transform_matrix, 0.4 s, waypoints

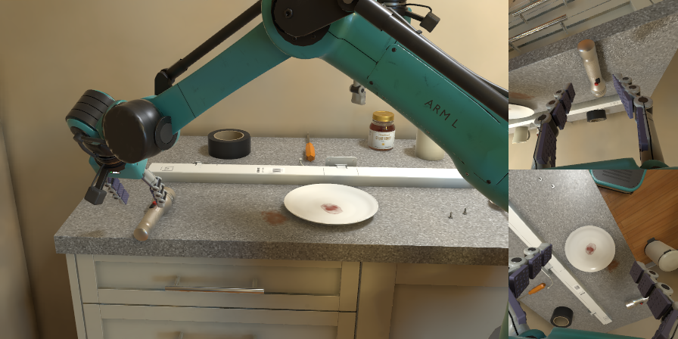R 517 -128 267, 0 0 -100, 0 100 0, 116. L 782 238 86, 37 -47 -80, 79 61 0, 63. Camera -84 725 539, 69 -62 -38, -67 -74 0
right matrix: -1.000 -0.001 -0.001 0.517 -0.001 1.000 -0.001 -0.128 0.001 -0.001 -1.000 0.267; gripper: 0.116
left matrix: -0.488 0.790 0.371 0.782 0.632 0.613 -0.474 0.238 -0.602 0.004 -0.799 0.086; gripper: 0.063

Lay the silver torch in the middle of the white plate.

right matrix: -1.000 -0.001 0.001 0.517 -0.001 1.000 0.000 -0.128 -0.001 0.000 -1.000 0.267
left matrix: -0.498 0.785 0.369 0.792 0.624 0.620 -0.476 0.225 -0.602 -0.006 -0.798 0.025
